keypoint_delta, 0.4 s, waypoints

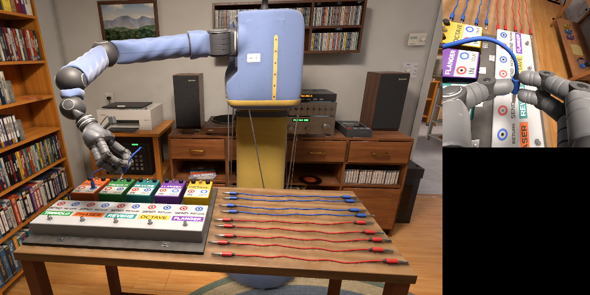R -313 339 791, 66 69 -29, -18 -23 -96, 6, tips 0 -16 159, 15 12 159, -15 13 161. Base. Camera 537, 0 33 95, 100 1 0

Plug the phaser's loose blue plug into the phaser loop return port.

R429547509537446482530458494t500515490i500491495m500486492 B500500500
